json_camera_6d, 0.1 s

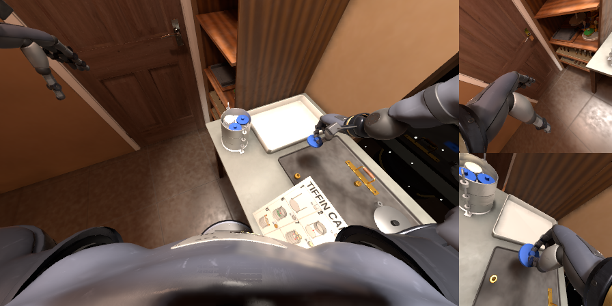R 330 -57 573, -1 50 86, -12 -86 50, 3, tips 15 33 124, 16 57 125, 7 45 62, -10 43 56, -22 42 51. L -403 -188 391, 0 51 86, 1 86 -51, 96, tips 15 12 123, 21 -106 124, 4 -106 125, -13 -107 122, -28 -104 102. Base. Camera 1484, 0 -51 -86
{"right": {"position": [0.330, -0.057, 0.573], "rotation": [-0.993, 0.096, -0.066, -0.116, -0.860, 0.498], "gripper": 0.003, "thumb": [0.015, 0.033, 0.124], "index": [0.016, 0.057, 0.125], "middle": [0.007, 0.045, 0.062], "ring": [-0.010, 0.043, 0.056], "little": [-0.022, 0.042, 0.051]}, "left": {"position": [-0.403, -0.188, 0.391], "rotation": [1.000, -0.005, 0.003, 0.005, 0.862, -0.507], "gripper": 0.096, "thumb": [0.015, 0.012, 0.123], "index": [0.021, -0.106, 0.124], "middle": [0.004, -0.106, 0.125], "ring": [-0.013, -0.107, 0.122], "little": [-0.028, -0.104, 0.102]}, "base": [0.000, 0.000, 0.000]}

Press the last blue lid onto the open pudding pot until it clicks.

{"right": {"position": [0.332, -0.056, 0.573], "rotation": [-0.993, 0.096, -0.068, -0.118, -0.861, 0.494], "gripper": 0.000, "thumb": [0.016, 0.043, 0.120], "index": [0.018, 0.046, 0.121], "middle": [0.007, 0.045, 0.062], "ring": [-0.010, 0.043, 0.056], "little": [-0.021, 0.042, 0.051]}, "left": {"position": [-0.402, -0.188, 0.390], "rotation": [1.000, -0.004, 0.004, 0.006, 0.863, -0.506], "gripper": 0.096, "thumb": [0.015, 0.012, 0.123], "index": [0.021, -0.106, 0.124], "middle": [0.004, -0.106, 0.125], "ring": [-0.013, -0.107, 0.122], "little": [-0.028, -0.104, 0.102]}, "base": [0.000, 0.000, -0.001]}
